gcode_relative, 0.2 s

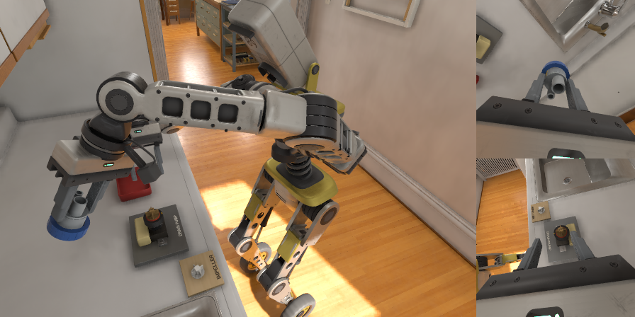R 486 -28 184, 14 70 -70, 98 -19 1, 57. L 643 159 317, 56 -6 -83, 77 40 49, 41. Base. Camera 594 566 665, -43 -66 -61, -84 54 1

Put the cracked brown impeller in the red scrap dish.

T1 G91 G1 X10.9 Y13.8 Z-17.3 A-1.5 B0.6 C0.3 S57.0
T2 G91 G1 X0.3 Y0.3 Z0.4 A0.0 B-0.3 C-0.1 S31.5
